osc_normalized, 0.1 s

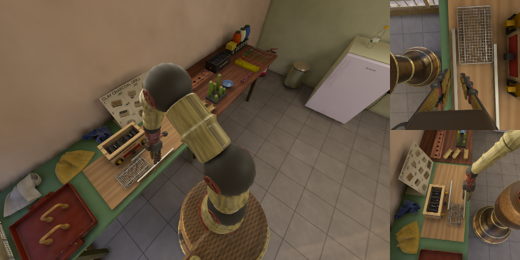R 489 65 95, -3 20 -98, 99 15 0, 27. Base. Camera 32 144 953, 44 -38 -82, -66 -76 0

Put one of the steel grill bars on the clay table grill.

[0.000, 0.002, -0.060, 0.000, 0.000, 0.000, 0.59, 0.000, 0.000, 0.000]
